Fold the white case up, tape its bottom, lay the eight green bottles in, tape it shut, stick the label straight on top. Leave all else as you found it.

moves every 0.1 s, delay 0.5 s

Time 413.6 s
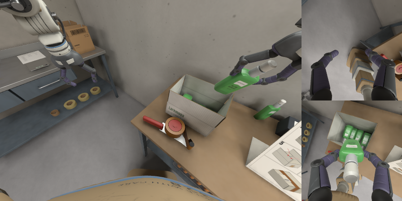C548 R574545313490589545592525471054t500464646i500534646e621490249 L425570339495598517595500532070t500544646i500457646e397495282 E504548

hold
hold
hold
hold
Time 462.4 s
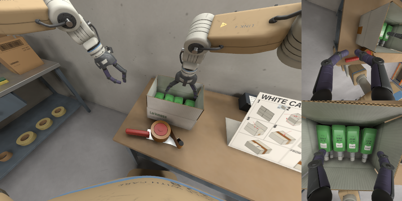C548 R541588347505598517595500468126t500426646i500574646e568507290 L468578352543590503590458486006t500511644i500489644e411508298 E504548

R548505504510499498500 L526503505503507492500
R529504502 L513501502502504495500
R510500499502500499500
hold
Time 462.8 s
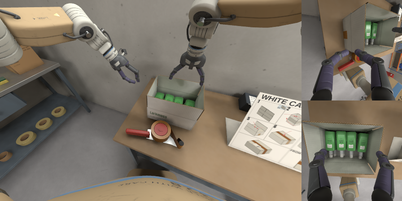C548 R548574349509597523594499467126t500426646i500573646e571499286 L484582356558582497577444469015t500516646i500484647e420516303 E504548

hold
hold
hold
L501511498
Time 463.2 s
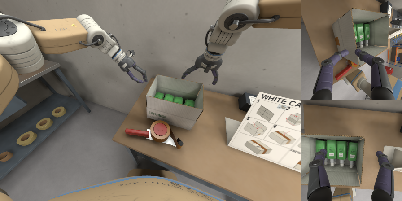C548 R560576351511594532595500468126t500426646i500573646e583498284 L490583358563577495570440462016t500516646i500484647e423520304 E504548

L500523498
L499529498
L501526498
L513513493
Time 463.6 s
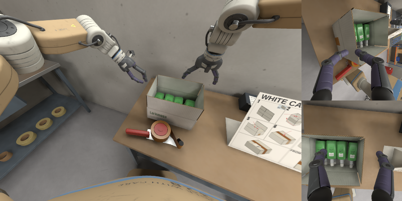C548 R560575351511594532595500468126t500426646i500573646e583498284 L490583358564577495570440462016t500516646i500484647e424520304 E504548

R500499498 L525499489501500501500
L531496487
R501502498 L531502487501499502500
R500516498 L529509487501499502500
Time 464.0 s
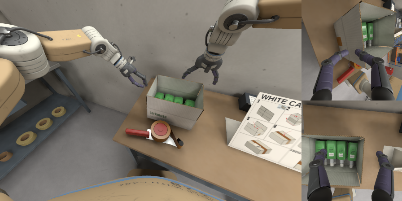C548 R560575351511594532595500468126t500426646i500573646e583498284 L490593358564577495570439462016t500516646i500484647e424526306 E504548

R500531498 L527515488501499503500t500504501
R501540499 L523520490501500503500t500505502
R499538499 L519523491501500503500t500505502
R488521502 L514525493501499502500
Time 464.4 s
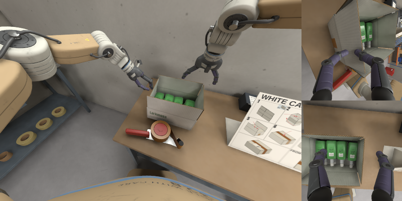C548 R560576351511594532595500468126t500426646i500573646e583499285 L502594354562578496571441462013t500513645i500484647e429526306 E504548

R477504506 L510525494501499502500
R470498508 L506522495t500499500
R470501509 L503517496500500501500
R471506508 L501511497i500496502
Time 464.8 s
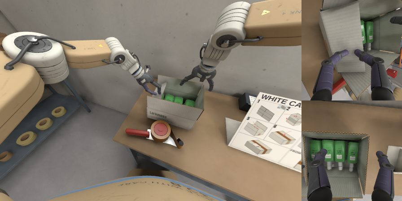C548 R560591351511594532595499468126t500426646i500573646e584506289 L511602351559581497574444462015t500516646i500484646e435530306 E504548

R474509507i500495502 Lt500499499
R478513506i500491504 L499503497500500500500i500494502
R482516504i500489505 L499503498i500494502
R487519502i500487505 Li500493502
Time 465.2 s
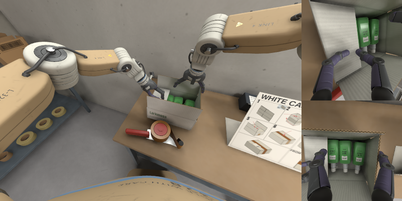C548 R549593354511594532595499468126t500426646i500577645e574510292 L514610350558582499575446462013t500517647i500488645e439535306 E504548

R492521501i500488505
R495523501i500489504 Li500492503
R499521500 Li500491503
R501520499i500494502 Li500490503
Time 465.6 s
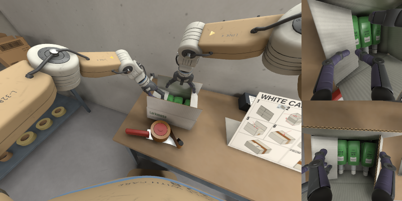C548 R540598357512594532595499468126t500427646i500579644e563515294 L514611350557582499576447462012t500516646i500487646e440535307 E504548

R502517498i500496501 L499499498
R502511498i500499500 L497482499i500490502
L495463499
Ri500502500 L495451499i500495501
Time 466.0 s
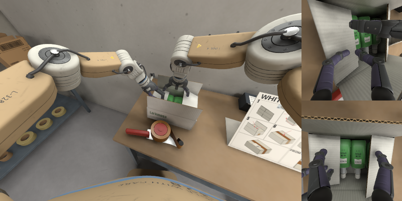C548 R538607358512594532595499468126t500427646i500570648e560521295 L514611350557582499576447461013t500516646i500487646e440535307 E504548

Ri500503499 L496449499i500503499
Ri500503499 L496447500i500506498
Ri500504499 L496452496
Ri500504499 L498472480500501497500
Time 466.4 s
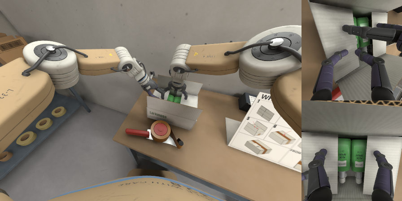C548 R538611358512594532595499468125t500426646i500567648e561524295 L514604350557582499576447462021t500516646i500479648e438530306 E504548

Ri500504499 L500493462501502494500
Ri500503499 L500503452502502492500
L501503451502502491500
Ri500503499 L501504451502502491500
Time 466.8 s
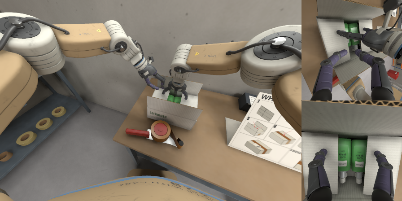C548 R538611358511594532595500468126t500427646i500570648e561524296 L512583350557582499575447462017t500516646i500483647e436518304 E504548

Ri500502499 L502508455502503492500
L502525470
Ri500501499 L502538489
L505527510
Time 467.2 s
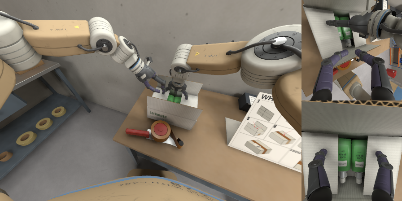C548 R538611358511594532595500468126t500427646i500573647e562524296 L512582333565576500569441459016t500516646i500483646e419520304 E504548

L509506524
L511499530
Ri500499500 L511502529
R502501498 L511508528
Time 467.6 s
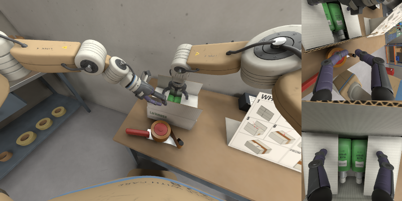C548 R538611358511594532595500468126t500426646i500574646e561524296 L513592321570571500564437456016t500516646i500484646e412528304 E504548

Ri500498501 L511514526
Ri500497502 L510520522i500497502
Ri500496502 L508523517i500495503
Ri500495502 L506524511i500493503
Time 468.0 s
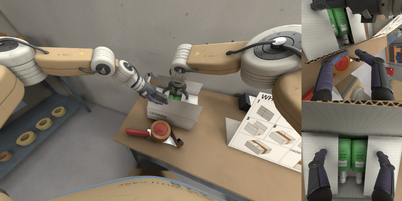C548 R538611359511594532595500468126t500426646i500575645e562524296 L517595332570571499564436456015t500516646i500485646e419531306 E504548

R502498498 L505522507i500492503
R502481498i500495502 L503517504
R501462498i500495502 L502512502i500491502
R501450499i500499500 L501507499i500490502
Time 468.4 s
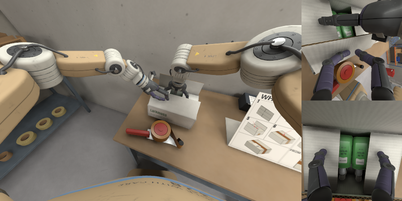C548 R538611359511594532595500468126t500426646i500576646e561524296 L520602342570571499564437456011t500516646i500489645e428535307 E504548

R501448498 Li500488503
R502449498i500502499 Li500487503
R503453500500501500500 Li500486504
R512472509503501499500 Li500485504
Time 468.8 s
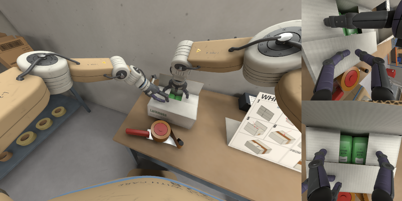C548 R538604358511594532595500468126t500426646i500572647e562519295 L521608344570571500564437456011t500516646i500489646e431539307 E504548

R521493519506500498500 Li500484504
R527504524507500497500 L500505498i500483504
R527504524507500497500
R516502514505500499500 Li500481504
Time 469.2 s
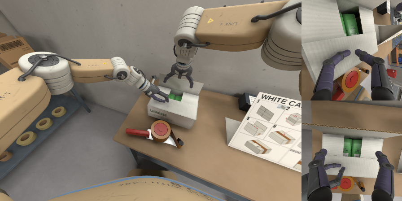C548 R538583359511594533595500467126t500426646i500572647e560508291 L521608344570571500564437455011t500516646i500489645e431539307 E504548

R506500504 Li500480504
R501499499 Li500479504
Li500479504
R502499500501500499500 Li500478504
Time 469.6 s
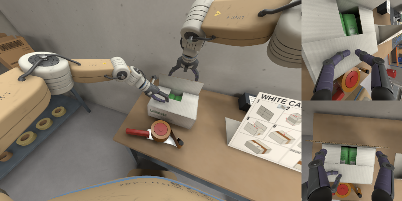C548 R548582368514590540594500467126t500426646i500573646e563510292 L521608344570571500564437455011t500516646i500489646e431539307 E504548

R511501509503500499500e502509504 Li500478504
R519506517505500498500e508517506 Li500477504
R516522514505500498500e508524509 Li500477504
R505534503502500499500e506523507 Li500476504
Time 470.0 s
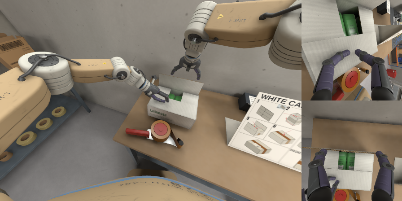C548 R549583370514590542595500467126t500426646i500573646e564510292 L521608344570571500564437455012t500516646i500488646e431539307 E504548

R496522486500500500500 Li500475505
R491503473499500501500
R489498465497500501500 Li500474505
R488504465496499501500 Li500473505
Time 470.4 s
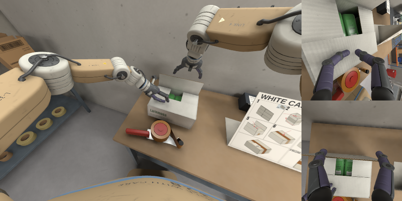C548 R555587375516587547595500467126t500426646i500573646e567516294 L521608344570571500563437455012t500516646i500487645e431539307 E504548

R489513468495499502500
R490519472494499502500 Li500472505
R492525476
R494526481496499501500 Li500471505
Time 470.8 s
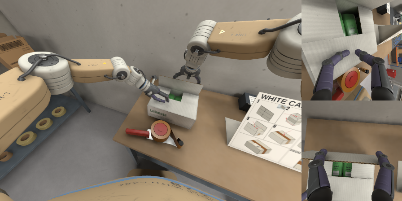C548 R552592367516588546594500467126t500427646i500573646e572515294 L521608344570571500563437455013t500516646i500487646e431539307 E504548

R496524487 L499506499
R497521492 Li500470505
R498517495
R499513496
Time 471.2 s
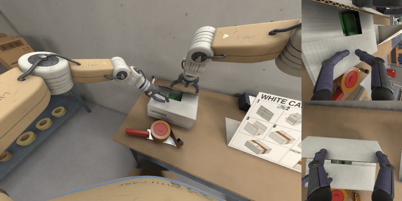C548 R548599356514590541594501466126t500426646i500573646e575516294 L521608344571571500563437455013t500516646i500487646e431539307 E504548

R500507497499499500500 Li500469505
R501504498t500501500i500499501
Li500468505
R501500499 L499505499
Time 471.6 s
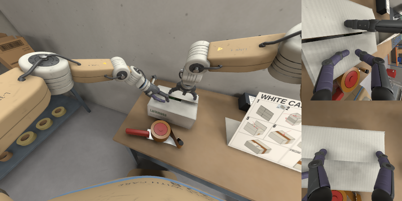C548 R547608353513591539594501467126t500426646i500573646e576521296 L521608344571571500563437455013t500516646i500486646e431539308 E504548

R502490501 L498496496i500467504
R503478504 L497484493
R504465508501500500500t500502501 L494471489i500471503
R504458509502500499500e495476493 L493463486i500483501
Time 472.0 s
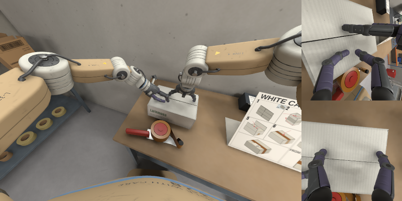C548 R547609353513591539595500468126t500426646i500574646e576522296 L521608344571571500563437455014t500516646i500486646e431539308 E504548

R507462505e496476492 L490465488i500494501
R511466502501501499500e502481492 L488469493i500503500
R513471500501501499500t500499500 L487472496i500515499
R513474500 L488474497i500522497
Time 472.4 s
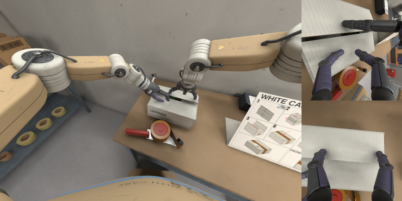C548 R547601354513591539595501468126t500426646i500573647e576517294 L520601342571571500564437456036t500516646i500464650e427535307 E504548

R508484500 L493484498i500520496
R503493499 L498493498i500513497
Li500507498
R500499498501500500500
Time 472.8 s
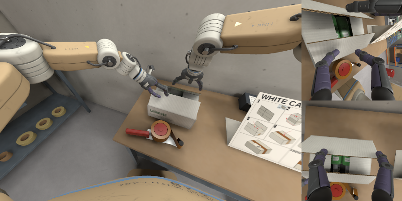C548 R552587356514590541594500467126t500427646i500573647e578507290 L516588339571571500564437456037t500516646i500463650e421527305 E504548

hold
hold
L499501496494494499500t500507500i500494500
L497503494487487499500t500519500i500482500
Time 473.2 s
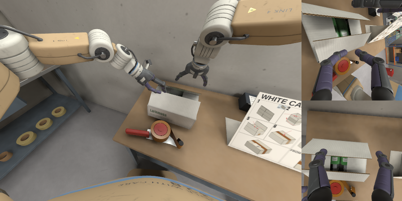C548 R554583356514590541594500467126t500427646i500573647e579505289 L514584339571571500564437456017t500516646i500482647e419524305 E504548

R500499499 L495505492480481500500t500518500i500482500
L495506491474476500500t500512500
L495507490472474500500i500494500
L494508490472474500500
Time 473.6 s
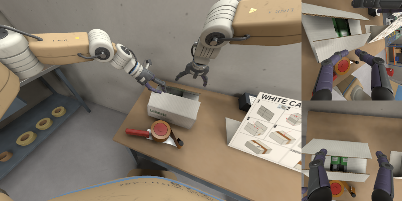C548 R554583356514590541594500467126t500427646i500573647e579505289 L514584338571570500564435460018t500518646i500483646e418525305 E504548

L494507489472475500500
L494507490472474500500
L495507490472474500500
L495507489471474500500
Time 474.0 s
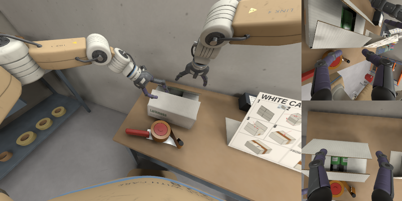C548 R554583356514590541594500467126t500427646i500573647e579505289 L512587335571570499570429506053t500536646i500466647e415530305 E504548

L495507489472475501500
L495507490471475501500
L495507490471475501500
L495507490472475501500e494510497
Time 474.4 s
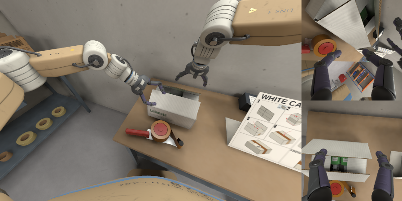C548 R554583356514590541594500467126t500427646i500573647e579505289 L509591332573569498557442558054t500536646i500465647e411537304 E504548

L495507490471475501500e495512497
L495507490471475501500e495515496
L495507490471475501500e495515496
L494507489471475501500e494513496
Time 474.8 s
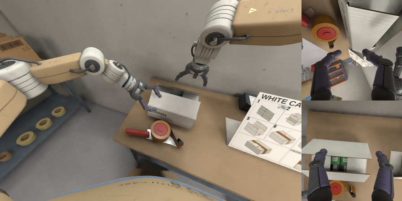C548 R554583356514590541594500467126t500427646i500573647e579505289 L507594328573568496529475592054t500536646i500465647e408544303 E504548

L495506490471475501500
L495507490470475501500
L495507490470475501500
L495507490470476502500
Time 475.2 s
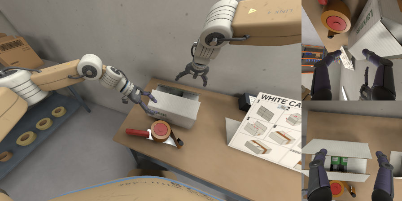C548 R554583356514590541594500467126t500427646i500573647e579506289 L505598324574567494492516598054t500536646i500465647e405549301 E504548

L495507490471476502500
L495507490470476502500
L495506490470476501500
L495507490470476502500
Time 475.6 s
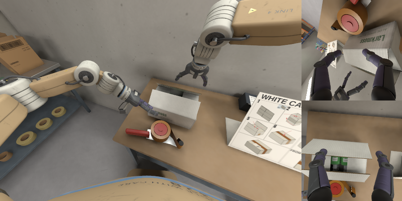C548 R554583356514590541594500467126t500427646i500573647e579505289 L503601320575565493460554574054t500536646i500465647e402555299 E504548

L495507490470476502500
L495506490471477502500
L495507490470477502500
L496507490469476502500
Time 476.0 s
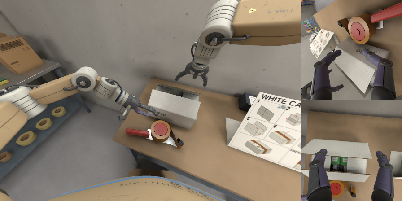C548 R554583356514590541594500467126t500427646i500573647e579505289 L500604317576564492440575527054t500536646i500465647e399561296 E504548

L496507490469476502500e495508493
L495507490470477502500
L495507490470478502500
L495507489469477503500
